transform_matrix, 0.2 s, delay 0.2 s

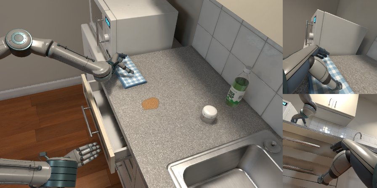R 471 -106 5, 83 23 -51, 55 -29 78, 93, tips 15 -10 122, 21 103 119, 4 105 123, -13 105 119, -28 102 98. L 809 156 202, 82 -5 -57, -18 -97 -17, 93, tips 15 10 122, 21 -103 119, 4 -105 123, -13 -106 119, -28 -102 98. Camera 319 -686 944, 41 58 -70, 85 -52 7
right matrix: -0.032 0.554 0.832 0.471 0.931 -0.287 0.227 -0.106 0.364 0.782 -0.506 0.005; gripper: 0.093; thumb: 0.015 -0.010 0.122; index: 0.021 0.103 0.119; middle: 0.004 0.105 0.123; ring: -0.013 0.105 0.119; little: -0.028 0.102 0.098
left matrix: 0.545 -0.175 0.820 0.809 -0.243 -0.969 -0.046 0.156 0.803 -0.174 -0.570 0.202; gripper: 0.093; thumb: 0.015 0.010 0.122; index: 0.021 -0.103 0.119; middle: 0.004 -0.105 0.123; ring: -0.013 -0.106 0.119; little: -0.028 -0.102 0.098

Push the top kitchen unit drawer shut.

right matrix: -0.027 0.545 0.838 0.489 0.930 -0.295 0.221 -0.110 0.368 0.785 -0.499 0.003
